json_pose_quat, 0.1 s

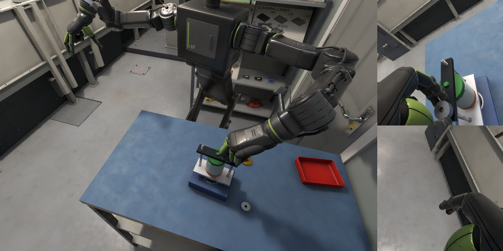R 437 -375 271, -1 0 -100, 92 -39 -1, 96, tips 15 -12 123, 24 105 124, 6 106 125, -10 40 66, -21 39 60. L 513 383 202, -1 1 -100, -54 84 1, 21, tips 14 -29 124, 24 -65 125, 7 -66 125, -10 -40 61, -21 -40 56. Base. Camera 828 422 639, -57 -37 -74, -57 82 2
{"right": {"position": [0.437, -0.375, 0.271], "rotation": [0.003, -0.833, -0.553, 0.003], "gripper": 0.096, "thumb": [0.015, -0.012, 0.123], "index": [0.024, 0.105, 0.124], "middle": [0.006, 0.106, 0.125], "ring": [-0.010, 0.040, 0.066], "little": [-0.021, 0.039, 0.060]}, "left": {"position": [0.513, 0.383, 0.202], "rotation": [0.003, 0.281, -0.960, -0.005], "gripper": 0.021, "thumb": [0.014, -0.029, 0.124], "index": [0.024, -0.065, 0.125], "middle": [0.007, -0.066, 0.125], "ring": [-0.010, -0.040, 0.061], "little": [-0.021, -0.040, 0.056]}, "base": [0.000, 0.000, 0.000]}

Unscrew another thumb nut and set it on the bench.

{"right": {"index": [0.023, 0.106, 0.124], "little": [-0.021, 0.038, 0.060]}, "left": {"rotation": [0.002, 0.468, -0.884, -0.001], "gripper": 0.006, "thumb": [0.017, -0.044, 0.119], "index": [0.023, -0.056, 0.123], "middle": [0.006, -0.058, 0.122], "ring": [-0.010, -0.040, 0.059], "little": [-0.021, -0.040, 0.054]}}
